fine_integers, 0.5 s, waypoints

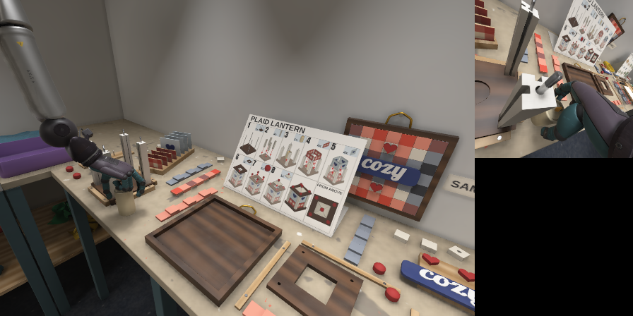R 428 -5 71, 0 0 -100, 87 -49 0, 67, tips 15 6 125, 24 87 126, 6 88 125, -10 40 66, -21 39 60. Base. Camera 239 -646 466, 67 62 -41, 69 -72 4
42842,-504,7054,27041,15921,0,6661,1468,602,12450,2416,8742,12577,601,8783,12508,-969,4027,6601,-2122,3877,5958,0,0,0

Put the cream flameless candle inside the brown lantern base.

42843,-487,6987,27041,15921,7,5585,1474,1220,12451,2414,8257,12577,599,8053,12511,-980,4006,6577,-2068,3886,5906,-1,8,0
